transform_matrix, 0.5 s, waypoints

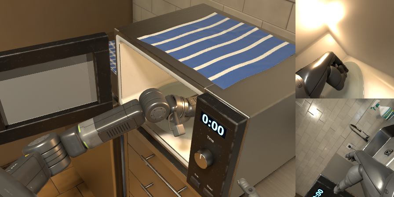R 512 -9 1142, 55 83 10, 83 -55 7, 96, tips 15 -12 123, 21 106 124, 4 106 125, -13 107 122, -28 104 102. L 709 283 971, 55 -19 -81, -77 27 -58, 0, tips 21 -44 80, 17 -48 124, 6 -44 74, -10 -40 66, -22 -39 60. Camera 113 -165 1589, 48 64 -60, 81 -59 1
right matrix: -0.111 0.829 0.548 0.512 -0.048 -0.555 0.831 -0.009 0.993 0.066 0.101 1.142; gripper: 0.096; thumb: 0.015 -0.012 0.123; index: 0.021 0.106 0.124; middle: 0.004 0.106 0.125; ring: -0.013 0.107 0.122; little: -0.028 0.104 0.102
left matrix: -0.331 -0.767 0.550 0.709 -0.944 0.268 -0.195 0.283 0.002 -0.583 -0.812 0.971; gripper: 0.000; thumb: 0.021 -0.044 0.080; index: 0.017 -0.048 0.124; middle: 0.006 -0.044 0.074; ring: -0.010 -0.040 0.066; little: -0.022 -0.039 0.060

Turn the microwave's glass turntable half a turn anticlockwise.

right matrix: -0.111 0.829 0.548 0.512 -0.049 -0.555 0.830 -0.009 0.993 0.066 0.102 1.142
left matrix: -0.354 -0.761 0.543 0.719 -0.935 0.292 -0.201 0.284 -0.005 -0.580 -0.815 0.968; index: 0.017 -0.049 0.125; middle: 0.006 -0.043 0.075
